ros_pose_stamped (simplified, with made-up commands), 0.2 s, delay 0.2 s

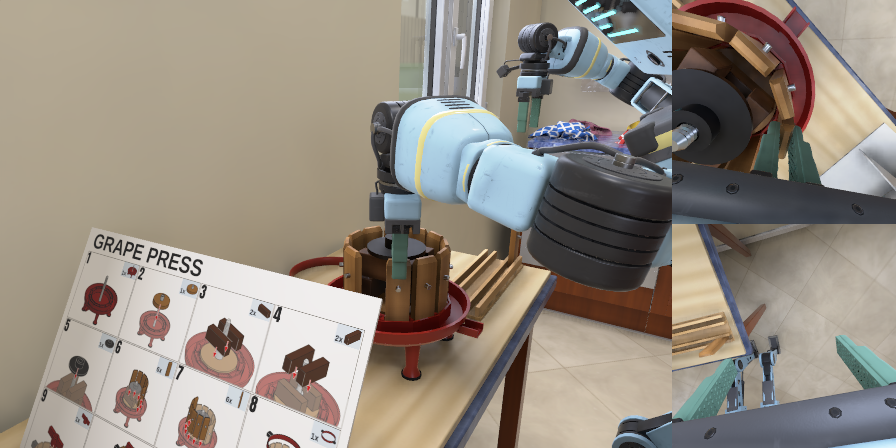R 466 -310 1114, 0 0 -100, 0 -100 0, 110. L 455 408 976, 0 -1 -100, -51 86 0, 11. Base. Camera 149 1008 1264, 55 -78 -31, -82 -57 -1
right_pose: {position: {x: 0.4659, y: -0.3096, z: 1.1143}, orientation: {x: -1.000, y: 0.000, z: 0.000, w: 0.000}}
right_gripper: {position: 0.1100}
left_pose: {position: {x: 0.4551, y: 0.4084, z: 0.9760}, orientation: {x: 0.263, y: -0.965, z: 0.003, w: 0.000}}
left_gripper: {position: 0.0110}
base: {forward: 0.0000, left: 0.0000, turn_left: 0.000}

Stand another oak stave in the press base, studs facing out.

right_pose: {position: {x: 0.4663, y: -0.3095, z: 1.1140}, orientation: {x: -1.000, y: 0.000, z: 0.000, w: 0.000}}
left_pose: {position: {x: 0.4543, y: 0.4094, z: 0.9760}, orientation: {x: 0.263, y: -0.965, z: 0.002, w: 0.000}}
left_gripper: {position: 0.0260}
base: {forward: -0.0001, left: 0.0001, turn_left: 0.000}
